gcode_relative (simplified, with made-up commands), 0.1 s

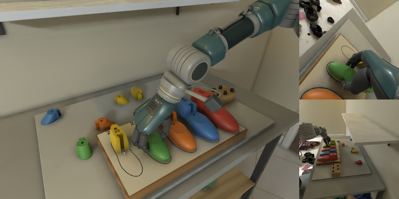R 420 -19 872, 13 -19 -97, 20 97 -16, 39, tips 15 19 124, 24 73 125, 6 73 125, -10 43 56, -22 42 51. Base. Camera 167 221 1226, 63 -56 -54, -67 -74 -1

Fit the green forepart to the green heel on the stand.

G91 G1 X0.2 Y-0.1 Z-1.5 A0.0 B0.0 C0.0 S24.6
